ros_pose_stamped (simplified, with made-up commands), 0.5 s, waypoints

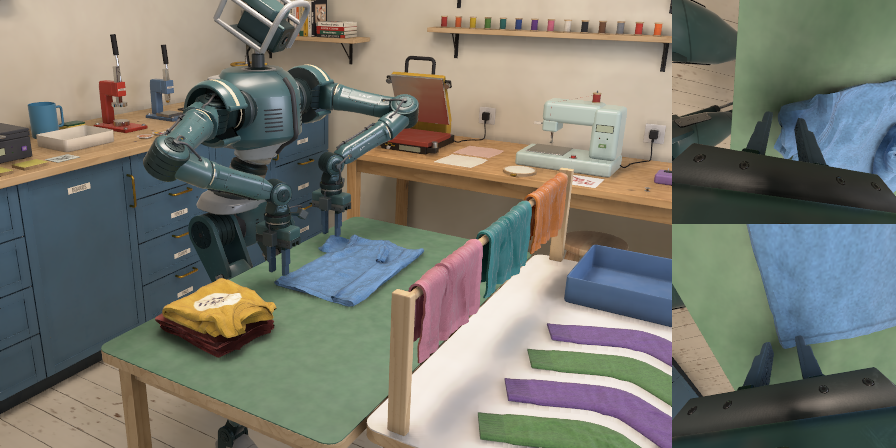R 295 -265 822, 0 0 -100, 100 1 0, 32. L 247 56 822, 1 -1 -100, 100 2 1, 32. Base. Camera 1333 -1582 1534, -52 79 -33, 84 55 0
right_pose: {position: {x: 0.2946, y: -0.2651, z: 0.8220}, orientation: {x: 0.704, y: 0.710, z: 0.000, w: 0.003}}
right_gripper: {position: 0.0320}
left_pose: {position: {x: 0.2472, y: 0.0558, z: 0.8217}, orientation: {x: 0.700, y: 0.714, z: 0.001, w: 0.006}}
left_gripper: {position: 0.0323}
base: {forward: 0.0000, left: 0.0000, turn_left: 0.000}

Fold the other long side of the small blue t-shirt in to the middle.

right_pose: {position: {x: 0.2949, y: -0.2650, z: 0.7953}, orientation: {x: 0.704, y: 0.710, z: 0.000, w: 0.003}}
left_pose: {position: {x: 0.2460, y: 0.0569, z: 0.7922}, orientation: {x: 0.700, y: 0.714, z: 0.001, w: 0.006}}
base: {forward: 0.0001, left: 0.0001, turn_left: 0.000}
